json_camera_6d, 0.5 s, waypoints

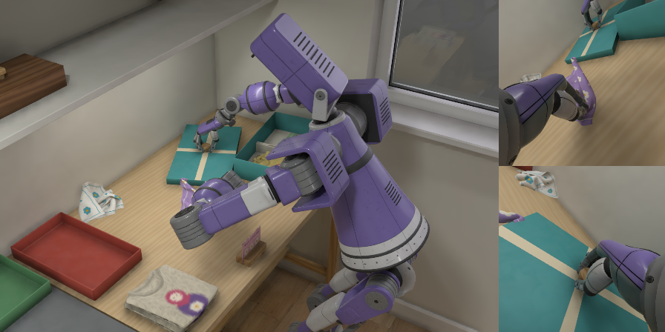R -163 -64 2339, -2 85 53, -100 -7 7, 15, tips 15 35 122, 21 62 124, 4 69 124, -12 62 122. L -109 165 2007, -1 82 57, 61 45 -65, 0, tips 15 -50 122, 22 -58 128, 4 -42 123, -13 -47 122. Base. Camera 1281, 0 -83 -55
{"right": {"position": [-0.163, -0.064, 2.339], "rotation": [-0.096, 0.529, -0.843, -0.995, -0.072, 0.068], "gripper": 0.015, "thumb": [0.015, 0.035, 0.122], "index": [0.021, 0.062, 0.124], "middle": [0.004, 0.069, 0.124], "ring": [-0.012, 0.062, 0.122]}, "left": {"position": [-0.109, 0.165, 2.007], "rotation": [0.789, -0.340, 0.512, 0.615, 0.451, -0.647], "gripper": 0.000, "thumb": [0.015, -0.050, 0.122], "index": [0.022, -0.058, 0.128], "middle": [0.004, -0.042, 0.123], "ring": [-0.013, -0.047, 0.122]}, "base": [0.000, 0.000, 0.000]}

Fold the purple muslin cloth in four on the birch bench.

{"right": {"position": [-0.161, -0.059, 2.343], "rotation": [-0.099, 0.528, -0.843, -0.995, -0.069, 0.074], "gripper": 0.001, "thumb": [0.019, 0.060, 0.112], "index": [0.020, 0.048, 0.119], "middle": [0.004, 0.058, 0.121], "ring": [-0.012, 0.062, 0.122]}, "left": {"position": [-0.132, 0.188, 1.979], "rotation": [0.789, -0.340, 0.512, 0.615, 0.449, -0.649], "gripper": 0.000, "thumb": [0.019, -0.075, 0.108], "index": [0.019, -0.031, 0.116], "middle": [0.005, -0.037, 0.120], "ring": [-0.013, -0.047, 0.122]}, "base": [0.000, 0.000, 0.000]}
